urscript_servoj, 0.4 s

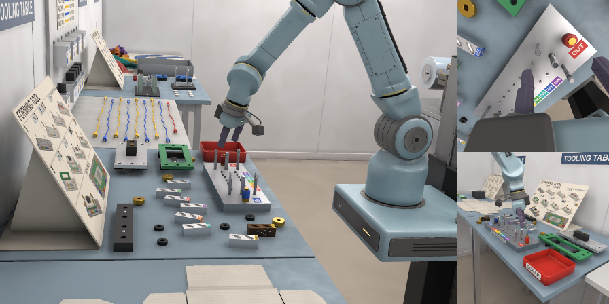R joints -5 24 -21 122 -1 24 15, 503 -120 107, 23 -17 -96, -62 -79 0, 68. Torso joints 510. Base. Camera 748 1255 480, -18 -94 -27, -98 17 7
servoj([-0.0856, 0.4139, -0.3691, 2.1302, -0.0257, 0.4146, 0.2532])
rq_move(16)
set_torso([0.510])
set_base([0.000, 0.000, 0.0000])

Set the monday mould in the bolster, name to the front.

servoj([-0.3113, 0.5727, -0.4962, 1.8316, -0.0458, 0.8210, 0.6790])
